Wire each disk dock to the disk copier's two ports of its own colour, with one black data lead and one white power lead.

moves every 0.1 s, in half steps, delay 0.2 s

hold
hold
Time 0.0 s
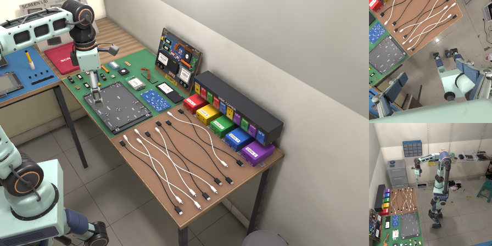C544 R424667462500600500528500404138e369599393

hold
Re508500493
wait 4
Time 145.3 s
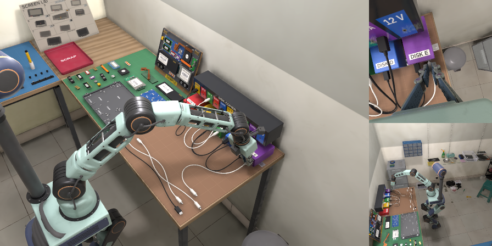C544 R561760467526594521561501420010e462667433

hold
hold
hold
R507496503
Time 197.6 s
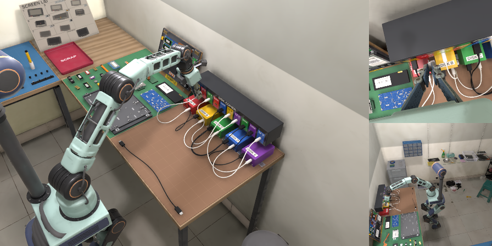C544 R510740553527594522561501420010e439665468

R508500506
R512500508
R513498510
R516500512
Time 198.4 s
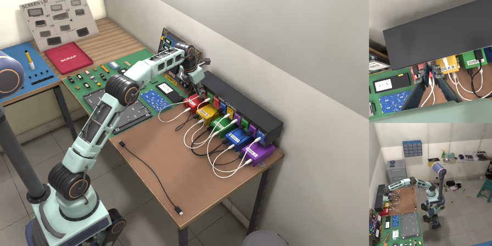C544 R514740556526594521561501420010e443671471

hold
hold
R505498504
R498498499
R497498496
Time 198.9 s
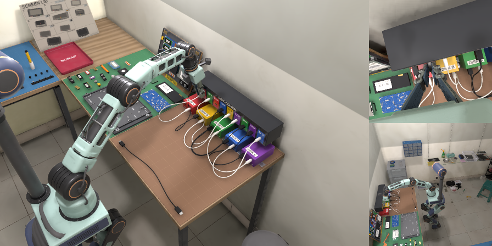C544 R514741556525595520560501420010e443672472

R497496496501500498500
hold
hold
R500496500500500500512
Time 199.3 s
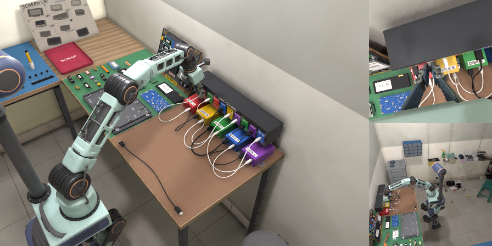C544 R514741556527594522561501420010e442670470

hold
R500498500
hold
hold
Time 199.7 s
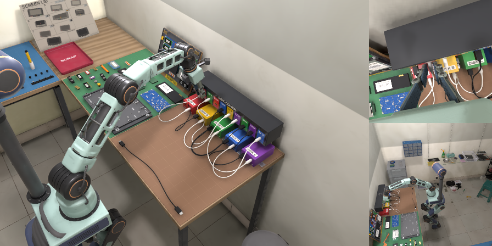C544 R514740556527594522561501420022e442670470

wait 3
R496486498
R491472491500504500505
R485462471500514500500
R481464447497522501500
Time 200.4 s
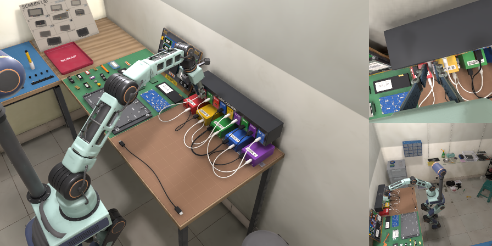C544 R514738556527594522560501420022e441668470

R481482423499528502500
R482504407500530500500
R485514400500532500500
R483514399499532502500
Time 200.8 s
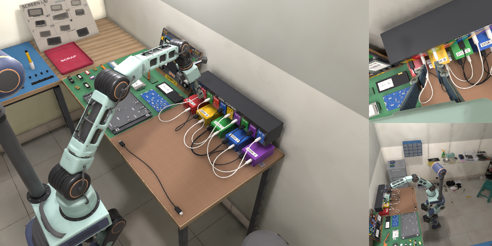C544 R510733542530594517546501411027e433656461

R483516399497530501500
R483516399497530501500
R483516399497532501500
R483516399497532501500
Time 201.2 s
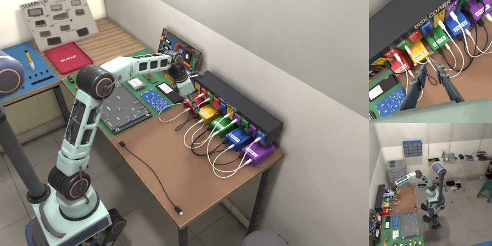C544 R507736523533594511526502404027e426649453

R482516401499532502500
R482514397499532502500
R484514397498532499500
R482514401498530499500
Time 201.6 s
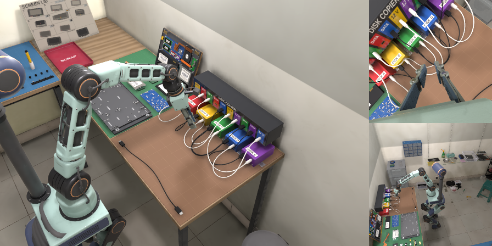C544 R503740501534594502503502400027e419643443

R483516399499530502500
R485516400499532502500
R483516399497532501500
R482514401497532501500
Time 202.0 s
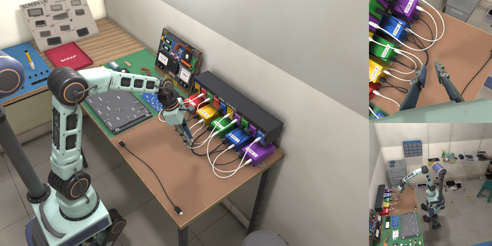C544 R499744476534594494477502403027e412639432

R484514397499532502500
R485514400500530500500
R484516402500530500500
R482516401497532501500
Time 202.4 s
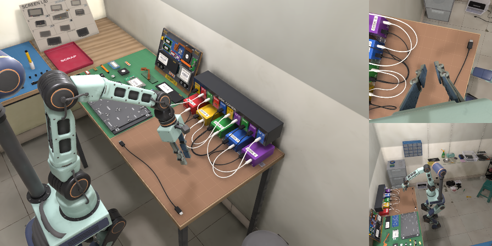C544 R495747454531594486454502411027e407637425

R481516400497532501500
R482516401499532502500
R484526406500532500500
R486534421498528499500
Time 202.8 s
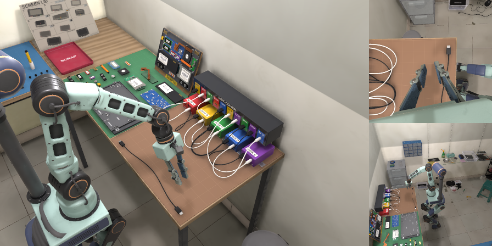C544 R492750435527594480437501422027e405636420

R489534444497522501500
R495526469499514502500
R497514488500506500500
R499504497
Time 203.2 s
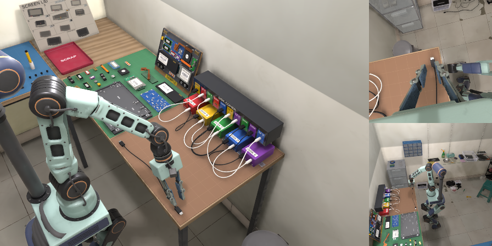C544 R488757417522594474421501438027e407637420

hold
hold
R500510500
R500520500
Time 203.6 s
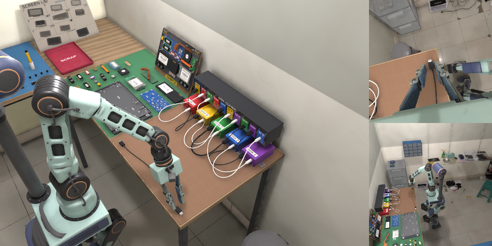C544 R488758416521594474421501439027e407637420

R501530498500498500500
R501534498500496500500
R503530499
R501522498
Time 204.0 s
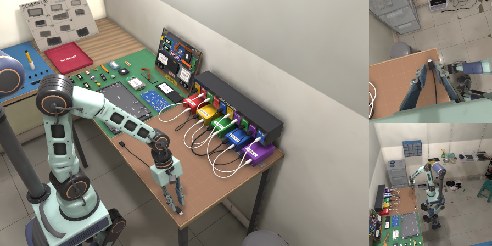C544 R488763416522594474421501438027e411637423

R500512500
R500504500
R500504500500498500473
hold
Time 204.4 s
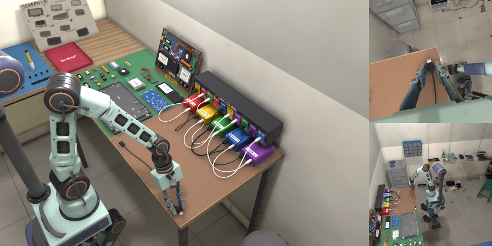C544 R489767416522594474422501438027e413638425

hold
hold
hold
hold
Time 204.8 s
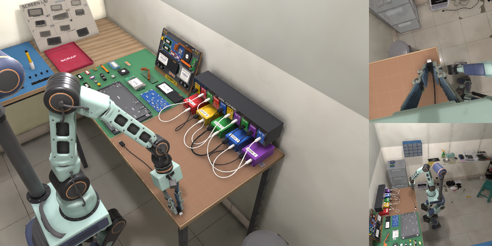C544 R488767416522594474422501437016e413638425

hold
hold
R502488505
R504468511500496500500
